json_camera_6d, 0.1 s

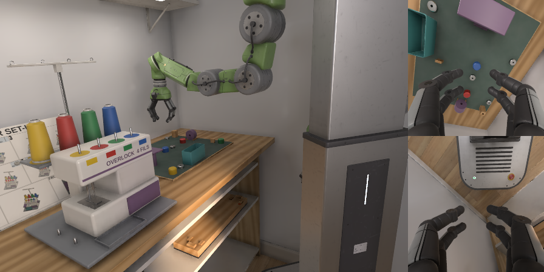R 504 224 1228, 7 96 27, -97 13 -20, 40, tips 18 -28 146, 18 28 147, -18 28 147, -18 -28 147. L -195 -83 1258, 2 95 32, -97 -5 22, 48, tips 19 32 147, 18 -32 147, -18 -32 146, -18 32 146. Base. Camera 1236, -7 -96 -27
{"right": {"position": [0.504, 0.224, 1.228], "rotation": [0.224, 0.254, -0.941, -0.972, 0.127, -0.197], "gripper": 0.040, "thumb": [0.018, -0.028, 0.146], "index": [0.018, 0.028, 0.147], "middle": [-0.018, 0.028, 0.147], "ring": [-0.018, -0.028, 0.147]}, "left": {"position": [-0.195, -0.083, 1.258], "rotation": [-0.228, 0.320, -0.920, -0.973, -0.055, 0.223], "gripper": 0.048, "thumb": [0.019, 0.032, 0.147], "index": [0.018, -0.032, 0.147], "middle": [-0.018, -0.032, 0.146], "ring": [-0.018, 0.032, 0.146]}, "base": [0.000, 0.000, 0.000]}

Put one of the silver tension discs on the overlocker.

{"right": {"position": [0.504, 0.224, 1.228], "rotation": [0.224, 0.255, -0.941, -0.972, 0.128, -0.196], "gripper": 0.040, "thumb": [0.018, -0.028, 0.146], "index": [0.018, 0.028, 0.147], "middle": [-0.018, 0.028, 0.147], "ring": [-0.018, -0.028, 0.147]}, "left": {"position": [-0.177, -0.071, 1.311], "rotation": [-0.389, 0.309, -0.868, -0.920, -0.080, 0.384], "gripper": 0.048, "thumb": [0.019, 0.032, 0.146], "index": [0.018, -0.032, 0.147], "middle": [-0.018, -0.031, 0.146], "ring": [-0.018, 0.033, 0.147]}, "base": [0.000, 0.000, 0.000]}
